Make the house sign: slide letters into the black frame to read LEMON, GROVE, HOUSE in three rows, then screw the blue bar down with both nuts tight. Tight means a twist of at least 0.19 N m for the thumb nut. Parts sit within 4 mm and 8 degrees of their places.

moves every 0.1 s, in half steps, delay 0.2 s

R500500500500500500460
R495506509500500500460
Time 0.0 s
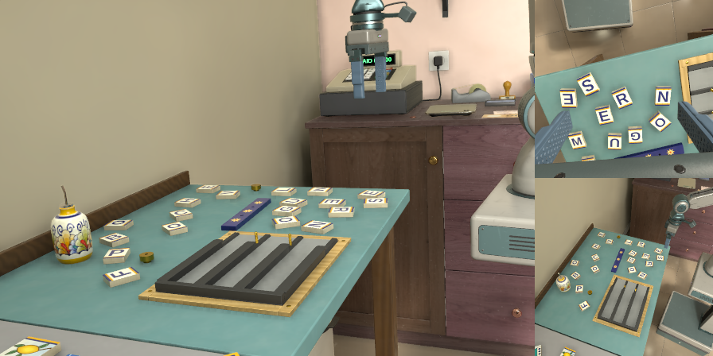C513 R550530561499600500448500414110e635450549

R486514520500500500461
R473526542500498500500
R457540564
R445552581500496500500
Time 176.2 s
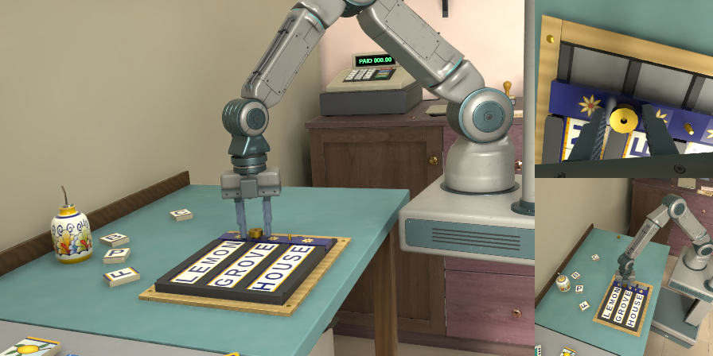C513 R486592527499600499599501512037e543476565

R500500500500450500500
hold
hold
R500500502500500500463
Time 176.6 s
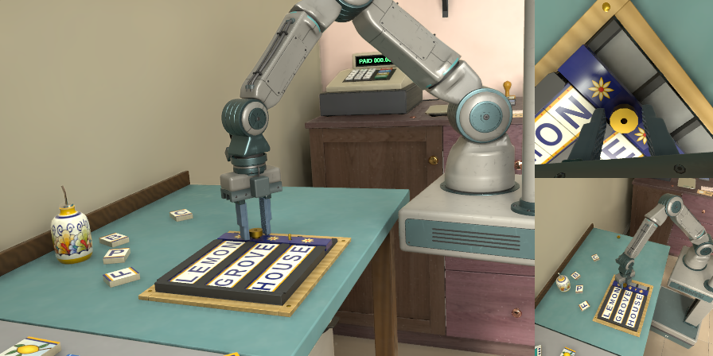C513 R486592527499600499586501552037e541478569

hold
hold
hold
R500500500500526500500
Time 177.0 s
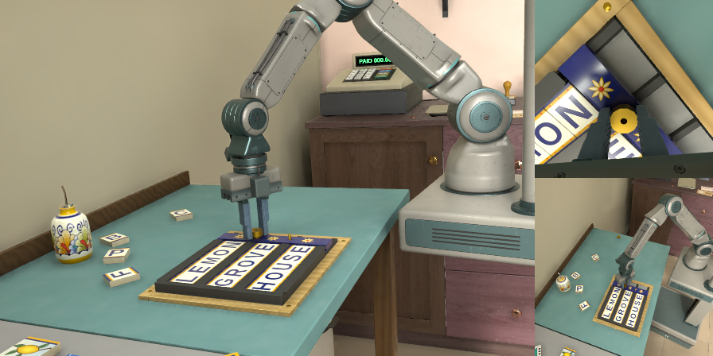C513 R486592527500600499586501552025e541478569

R500500500500568500500
R500500500500604500500
R500500500500616500500
R500500500500620500500
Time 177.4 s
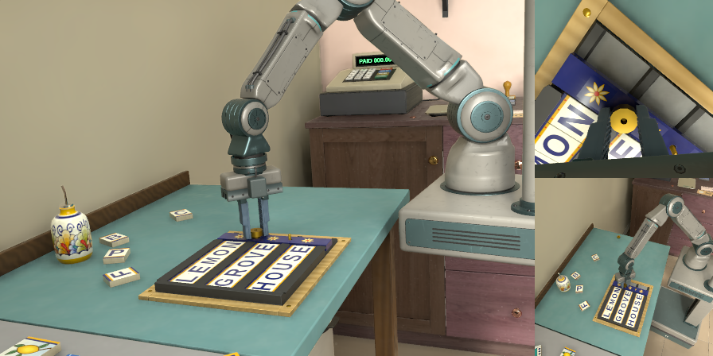C513 R486592527500600499599501516025e543477566

R500500500500620500500
R500500500500620500500
R500500500500620500500
R500500500500620500500
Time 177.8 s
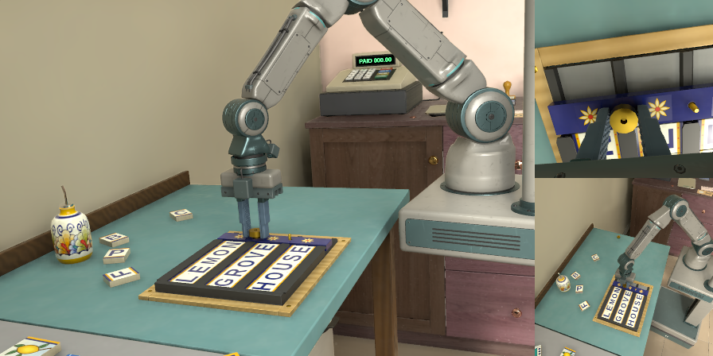C513 R486592527499600499580500440027e545475558

R500500500500620500500
R500500500500620500500
R502500500500620500500
R502500500500618500500
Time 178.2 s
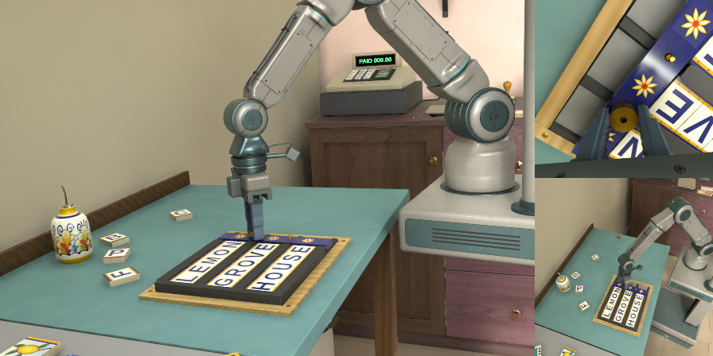C513 R485592528499600499511499401027e548474551

R502500500500618500500
R500500498500596500500
R500500498500552500500
hold
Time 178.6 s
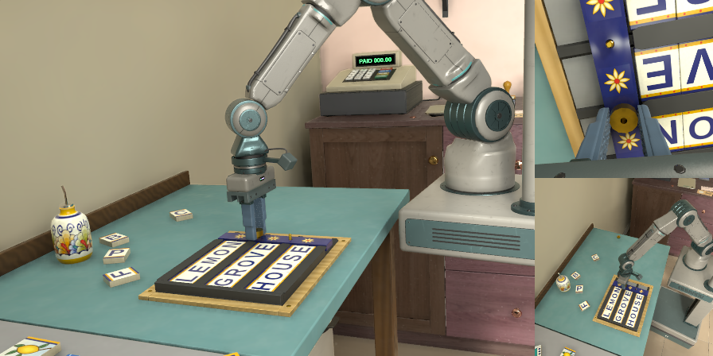C513 R486592528499600500439499421027e550474544

R498500498500502500500
hold
R500500498
R500500498498506500500
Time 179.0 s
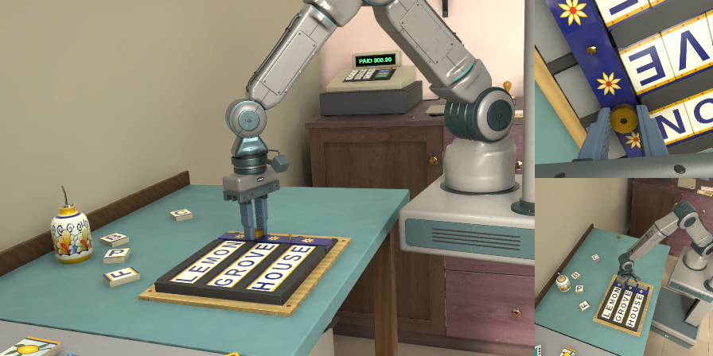C513 R486592528499600500433500426025e550474543

R500500498498544500500
R500500498500578500500
R500500498500568500500
R500500500500534500500
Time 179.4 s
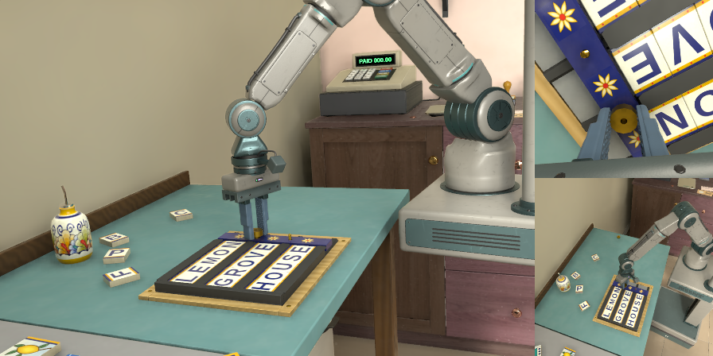C513 R486592528500600500417499445027e551475541

R498500500
hold
hold
R498500500500502500510
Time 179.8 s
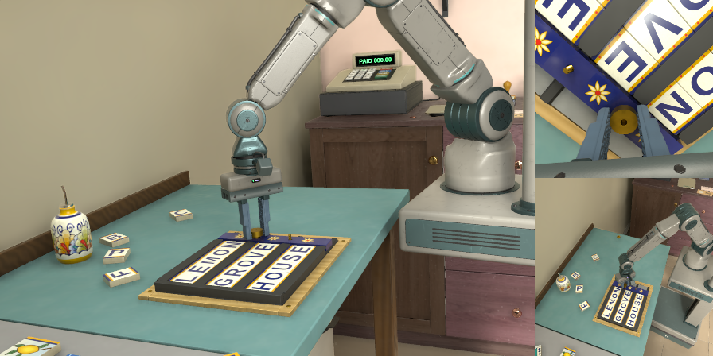C513 R486592527500600500410500457027e551475540

hold
hold
hold
hold
hold
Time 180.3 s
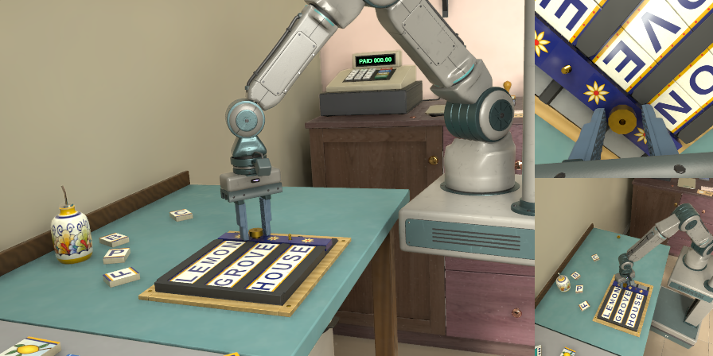C513 R485592527500600500409500458037e551475540

R502478500
R501460508500496500500
R499456544500476502500
R498470587500452500509
R498484617500434500500
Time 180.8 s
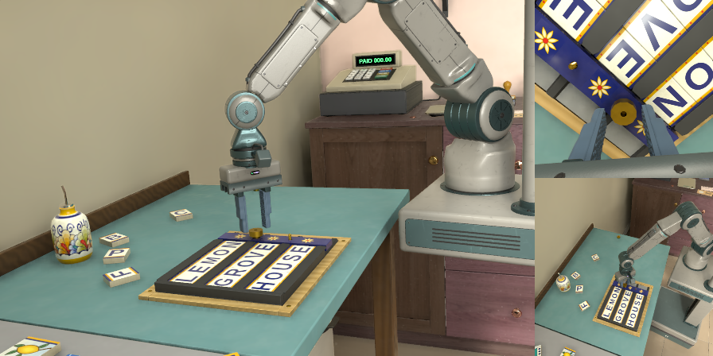C513 R485586530499600500412499453037e554472542

R498494629500428500500
R498498631500426500500
R498500631500426500500
R498500631500426500500
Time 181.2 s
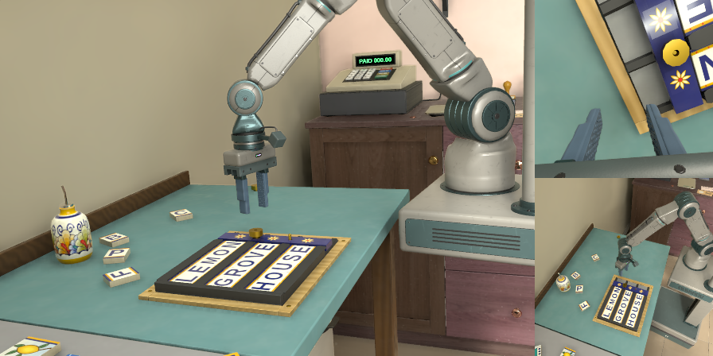C513 R485584555499600500443499418046e553469558

R498500631500424500500
R498500629500424500500
R498500629502424500500
R498500629502426500500e497512571
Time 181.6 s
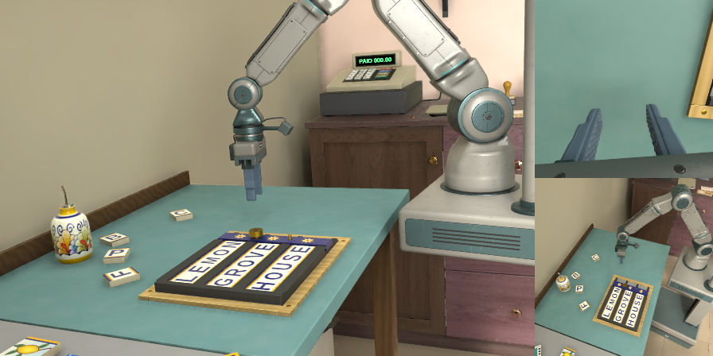C513 R484584581499600499492499400046e552469574

R498500631500426500500e497516573
R498500631500426500500
R498500631500424500500
R498500629502424500500
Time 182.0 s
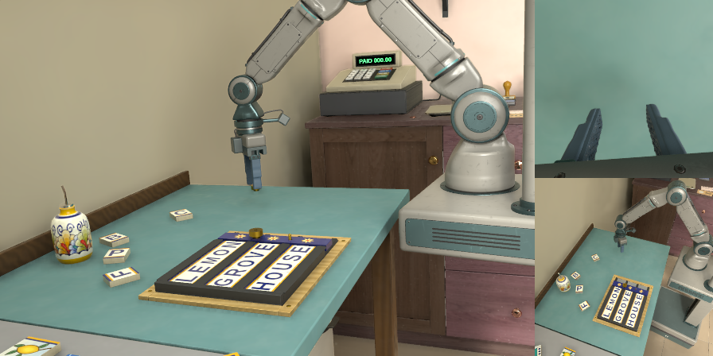C513 R483584607499600500541500409046e551472589

R498502629500424500500
R497506627500426500500
R499512621500432502500
R499524593502446502500
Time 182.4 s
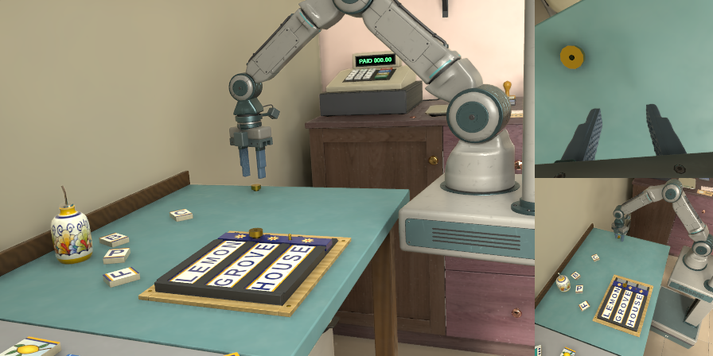C513 R482585633500600500581500442046e552479606

R499532561502464500500
R499524526500482500500
hold
hold
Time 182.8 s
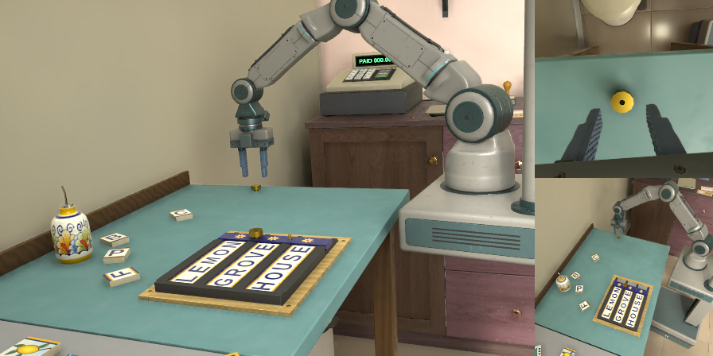C513 R482590647500600500594500466046e551486615

hold
hold
hold
R500516500
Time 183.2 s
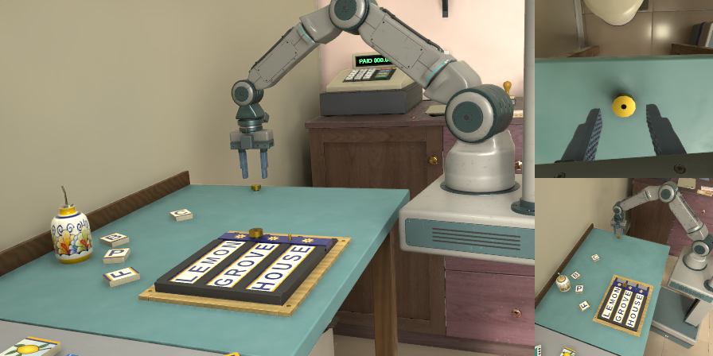C513 R482590647499600500594501467046e552486616

R500534500
R500544500
R500538500
R500522500
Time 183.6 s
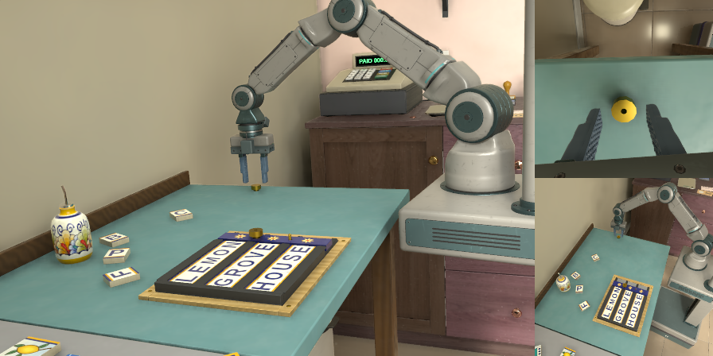C513 R482595647499600500594501466046e550488617

R500508500
R500500500
R502500500500500500460
R500500500500500500460
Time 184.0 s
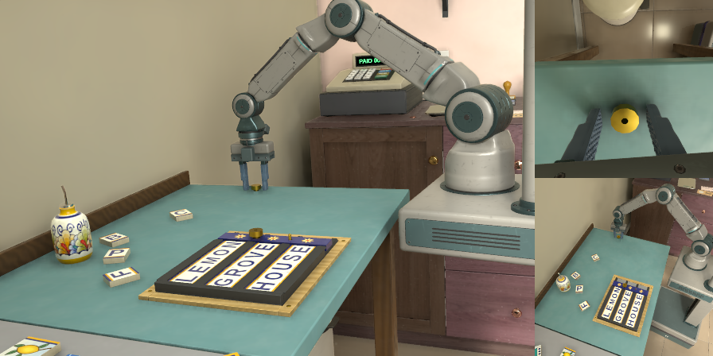C513 R482598647499600500594501466046e549490617

R500500500500500500462
hold
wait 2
R500478500
R502456496500498500500
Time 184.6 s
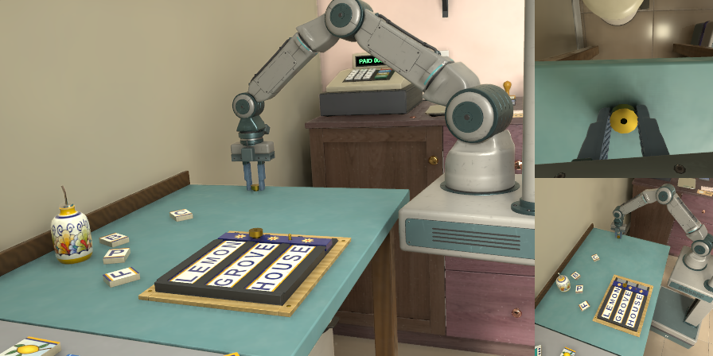C513 R482598647499600500594501466026e549490617

R505434471502486500500
R511432440500472500500
R513448406500456500500
R516472385500446500500
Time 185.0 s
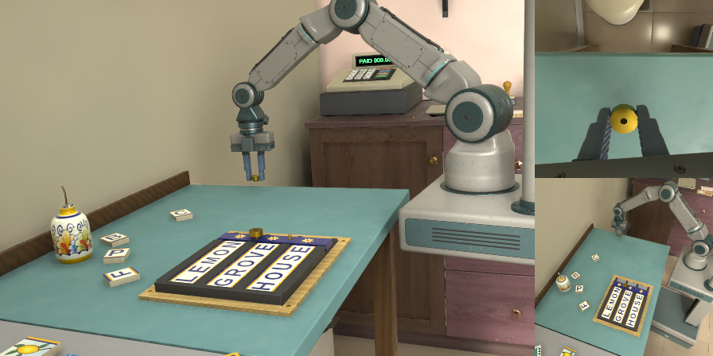C513 R483587642499600500597501475026e553482613

R517492373500438498500
R519496371500438498500
R519498373498438500500
R519500373498440500500
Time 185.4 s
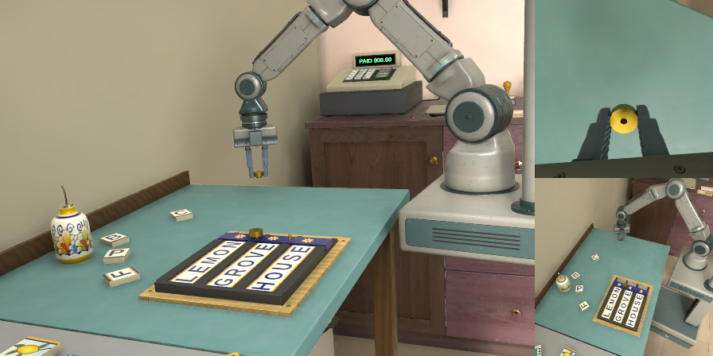C513 R486584618499600501599501515026e558474604

R519500373500438500500
R519500373500438500500
R519500373500438500500
R519500375498440500500
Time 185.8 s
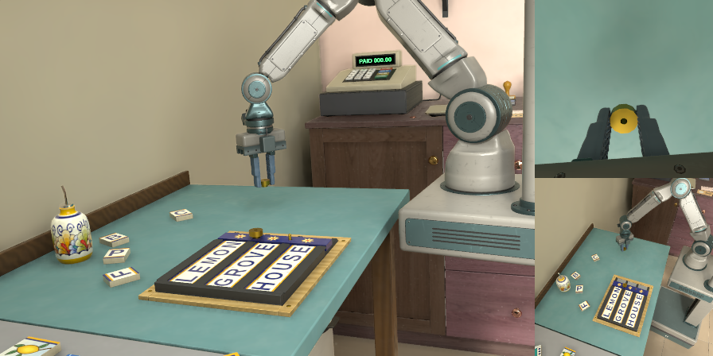C513 R490584592499600500583501555026e560469597

R519500373498440498500
R519498373500440500500
R519498373500438500500
R519500373500438500500
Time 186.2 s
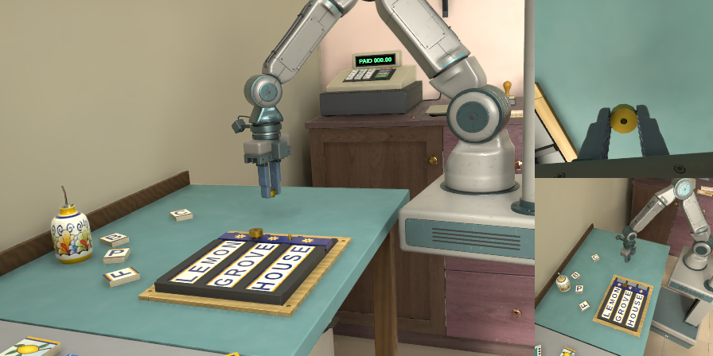C513 R494583567499600500554501584026e558467590

R519500375500438500500
R519502373498440500500
R519504375498440500500
R518508383500444498500e466520456
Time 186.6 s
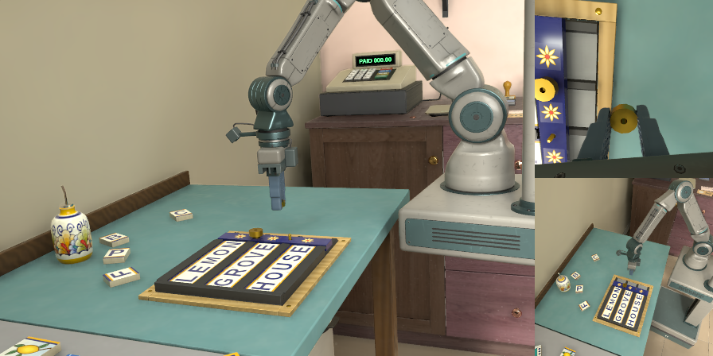C513 R499583541499600499513501599026e554468582

R513514408500456500500
R508518435500470500500
R504514469498484500500
hold
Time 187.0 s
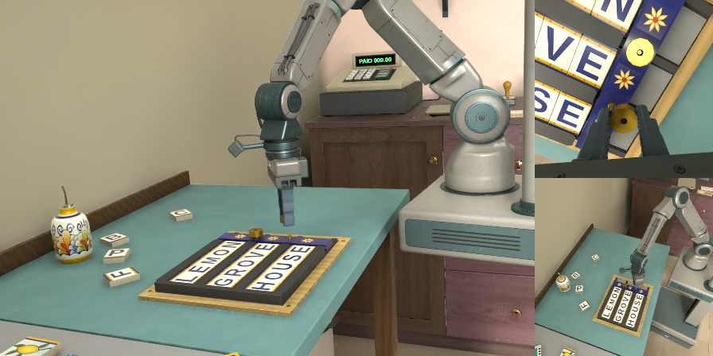C513 R502586522499600499482500598026e548472574

hold
hold
R500500500
R500502500
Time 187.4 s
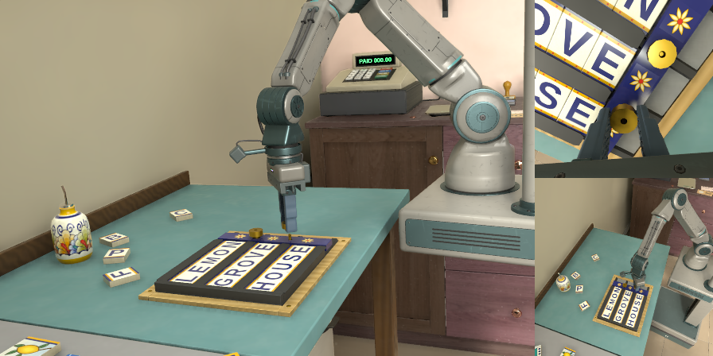C513 R502587520499600499479501598026e547473574

R500506500502500500500
R500510502
R500510500
R500510500
R500510500
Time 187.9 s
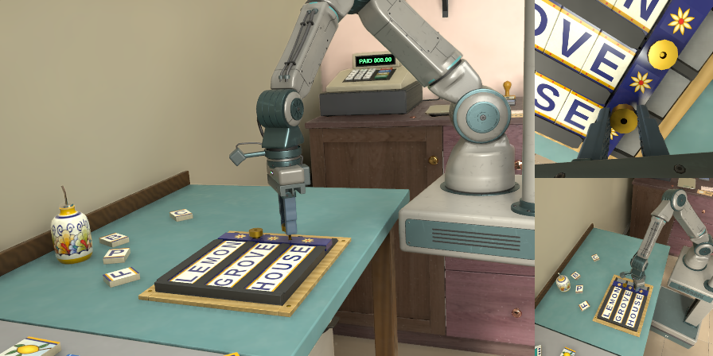C513 R502589520499600499479500598026e546474574

R500510502
R500508502
R500506500
hold
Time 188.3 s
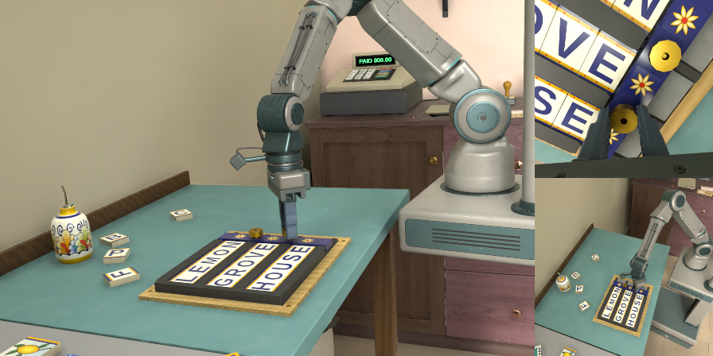C513 R502591520499600499479500598025e545475573

hold
R500502500500546500500
R500502500500592500500
R500502500500618500500
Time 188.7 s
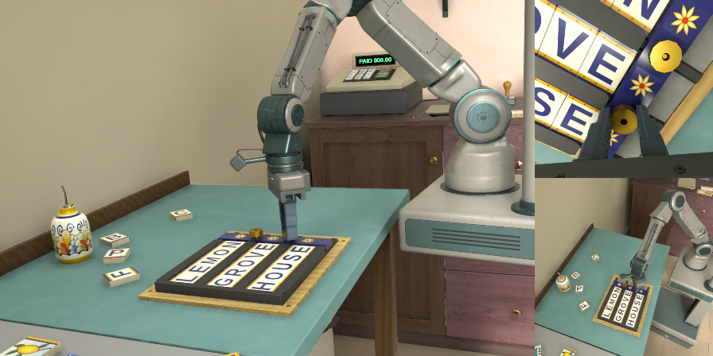C513 R502591520499600499488501599025e545474572

R500502500500618500500
R500502500500620500500
R500502498500620500500
R500502498500620500500
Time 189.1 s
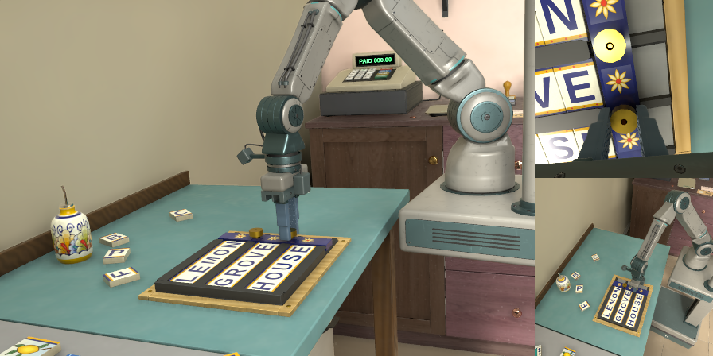C513 R502591521500600500556501583025e548472567

R500502498500618500500
R500502498500618502500
R500502498500620502500
R500502498500620500500e517492458
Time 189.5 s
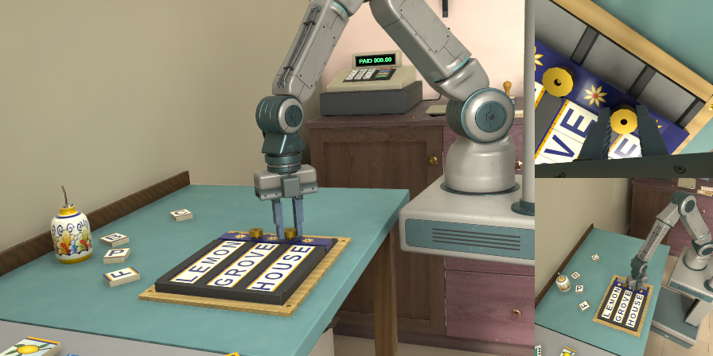C513 R502591521500600500600500505025e552469558

R500502498500620500500
R498502498500620502500
R498502498500620502500
R498502498500618500500
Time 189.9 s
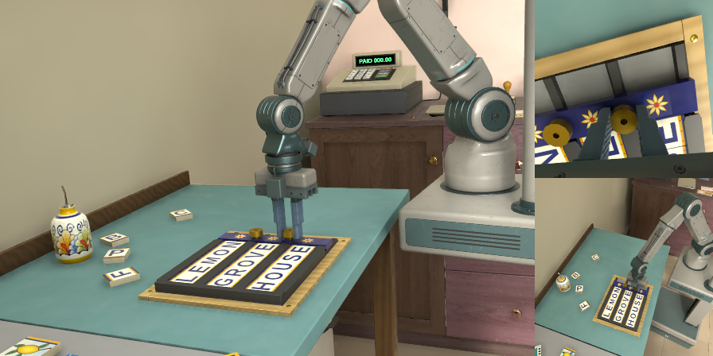C513 R502591521500600500571500430025e556468550

R498502498500618500500
R498502498500620502500
R498502500500620502500
R498502500500620500500
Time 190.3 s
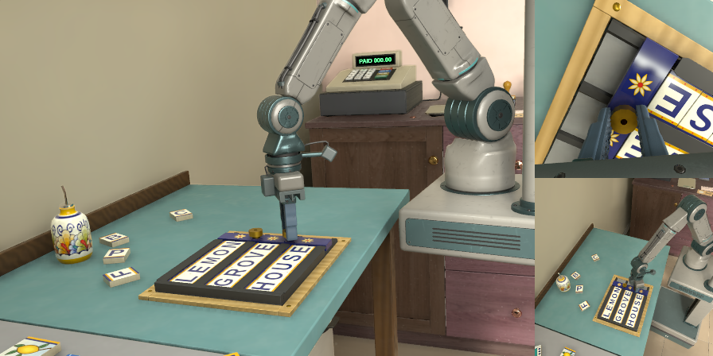C513 R502591521500600499497499400025e558468544

R498502500500618500500
R498502500500618500500
R500502500500620500500e517508458
R500502500500620500500
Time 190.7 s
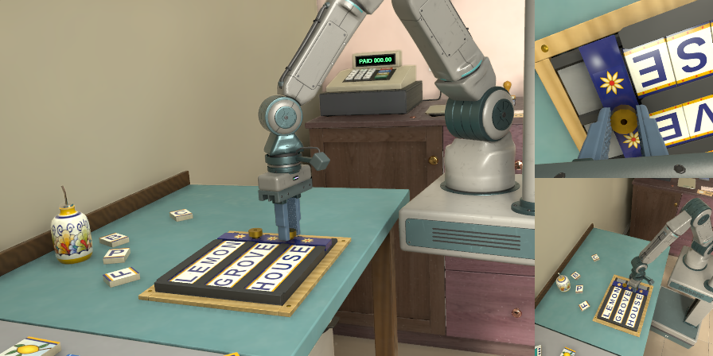C513 R502591521499600499425499434025e561469537

R500502500500620500500
R500502502500618500500
R500502502500618500500
R500502502500620500500
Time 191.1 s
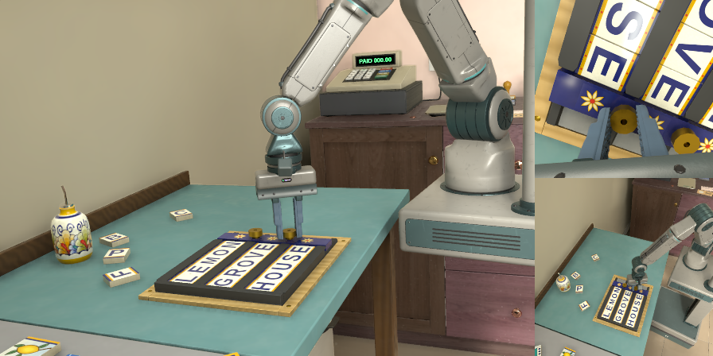C513 R502591521499600500401499511025e565470529

R500502502500612500500
R500502502500574500500
hold
hold
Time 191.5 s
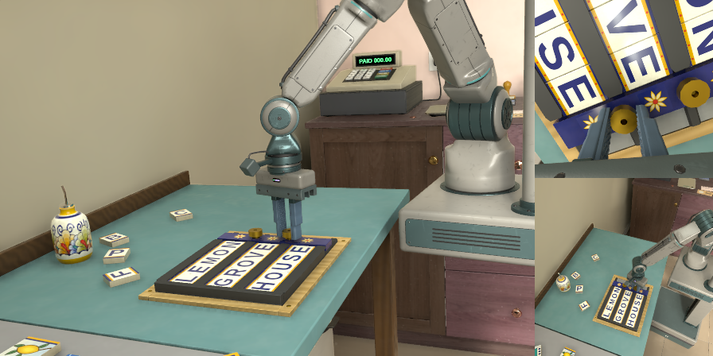C513 R502591521499600500432499573025e567473522

hold
R500502502500500500512
hold
hold
hold
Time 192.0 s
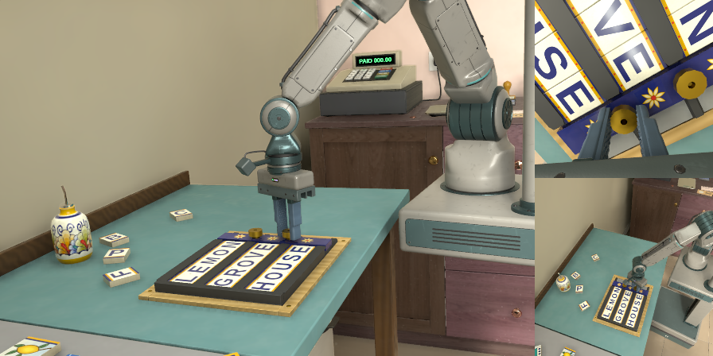C513 R502592521499600500434499575037e567473522

R502498500500490500500
R502498500500476500500
R500498500500466500500
R500500500500462500500
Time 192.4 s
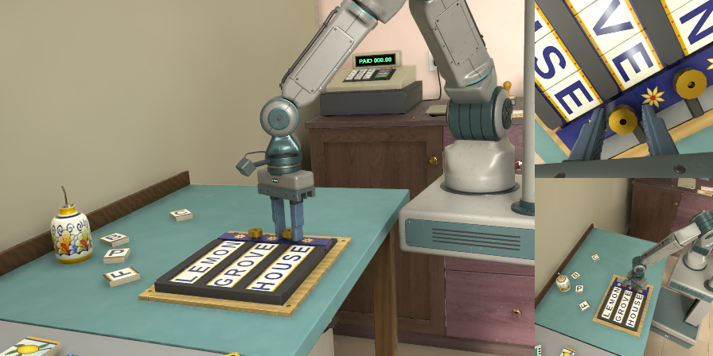C513 R502592521499600500431499572037e567472523

R500500500500462500500
R502498500500462500500
R500498500500446500500
R500498500500416500500
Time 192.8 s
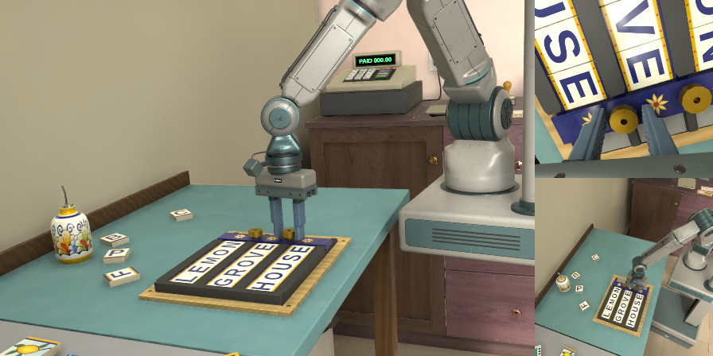C513 R502592521499600500415499552037e566471526

R500500500500394500500
R500500500500386500500
R500500500500384500500
R500500500500384500500
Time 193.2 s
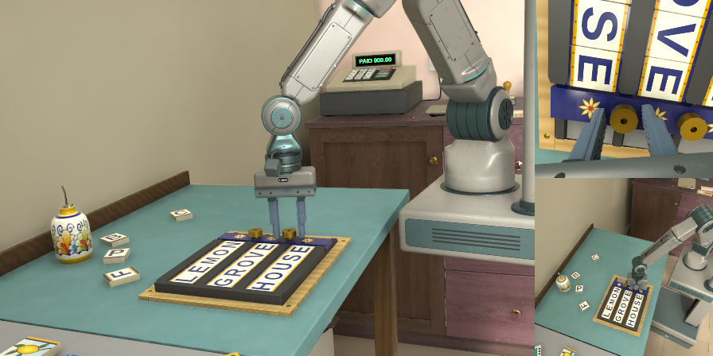C513 R502591521499600500400499496037e564470532

R500500500500384500500
R500500502500384500500e487496528
R500498500500384500500
R500500500500384500500
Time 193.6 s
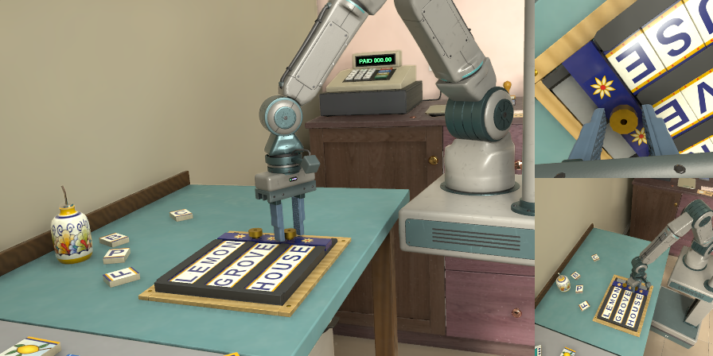C513 R502591521499600500426499432037e561469537

R500500500500384500500
R500500502500384500500
R500498500500384500500
R500500500500384500500
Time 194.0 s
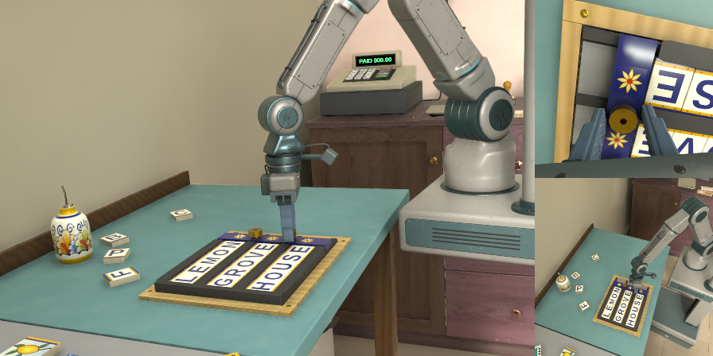C513 R502591521499600499508499400037e558468545

R500500500500384500500
R500500500500384500500
R500500500500384500500
R500500500500384500500
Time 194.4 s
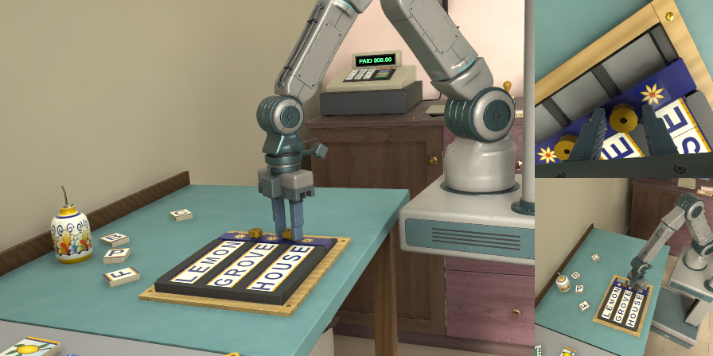C513 R502591520499600499577500437037e555468552

R502500502500384500500
R502500502500384500500
R500500500500384500500
R500500500500384500500
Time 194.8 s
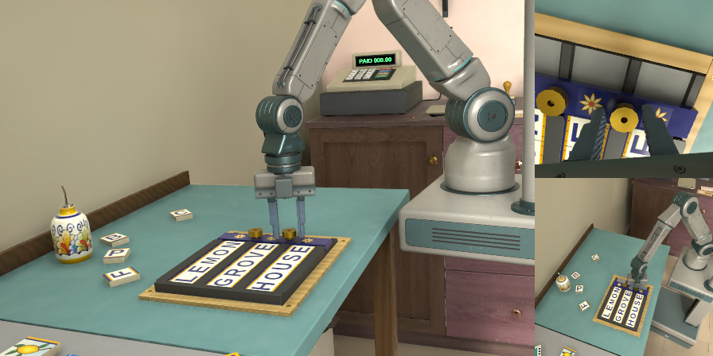C513 R502591520499600499599501512037e552469559

R500500500500384500500
R500500500500384500500e486512532
R500500500500408500500
R500500500500450500500
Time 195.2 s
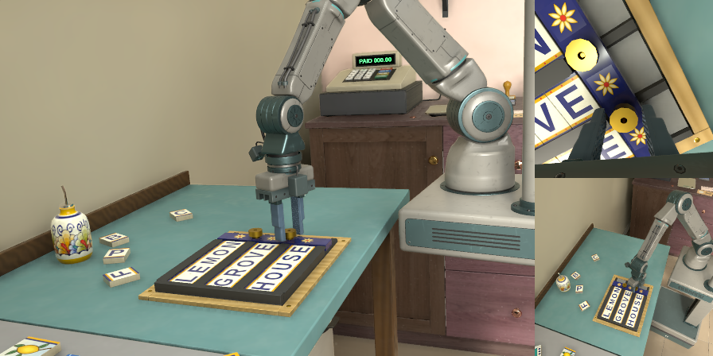C513 R502591520500600499560501580037e548472566

hold
hold
R500500500500500500463
hold
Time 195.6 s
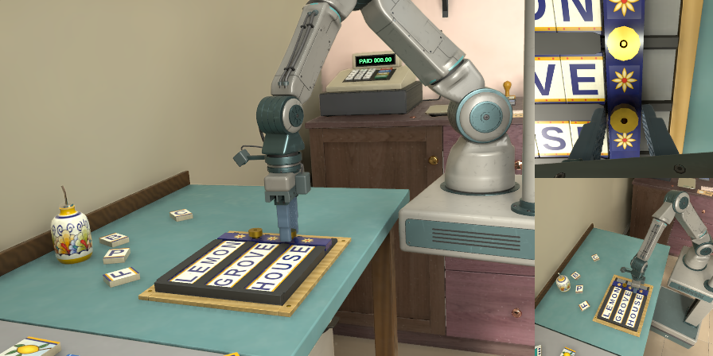C513 R502591520500600499532501595037e547473568

hold
hold
R500500500500526500500
R500500500500570500500
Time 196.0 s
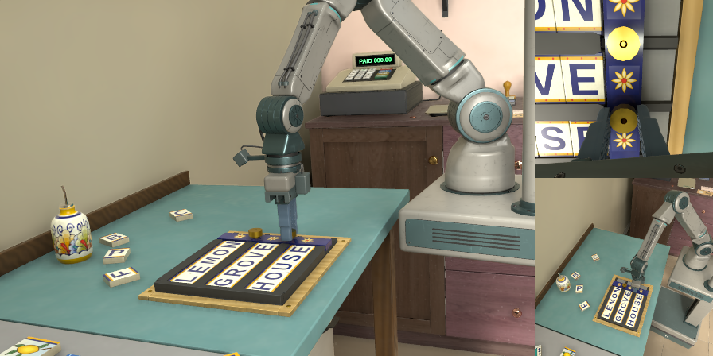C513 R502591520500600499532501595026e547473568

R500500500500604500500
R500500500500616500500
R500500500500618500500
R500500500500620500500
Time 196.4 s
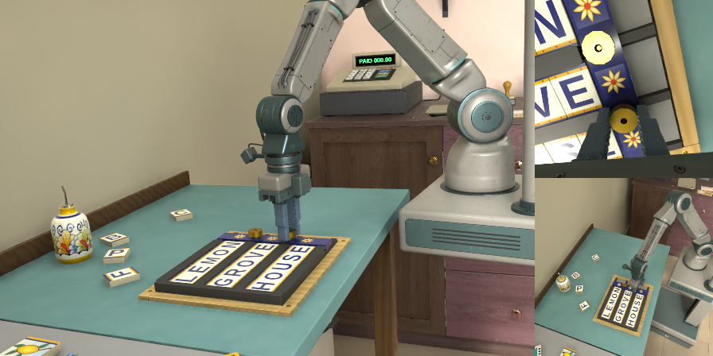C513 R502591520500600499573501568026e550471563

R500500500500620500500
R500500500500620500500
R500500500500620500500
R500500500500620500500
